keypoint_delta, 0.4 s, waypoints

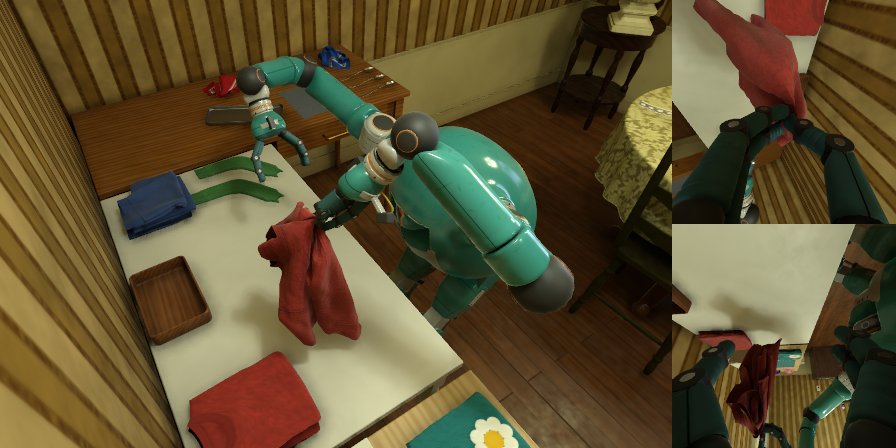R -142 711 922, 33 78 -52, 85 -1 52, 110, tips 0 -64 145, 12 62 146, -12 62 147. L -24 559 572, -59 80 6, -70 -47 -54, 0, tips 0 7 145, 12 -3 146, -12 -5 147. Base. Camera 958, 0 71 71, 100 1 0

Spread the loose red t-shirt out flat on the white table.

R496504507505489489506489488t500501500i500500500m500500500 L501485519483484497481487497t500471481i500522487m500526485 B500500500
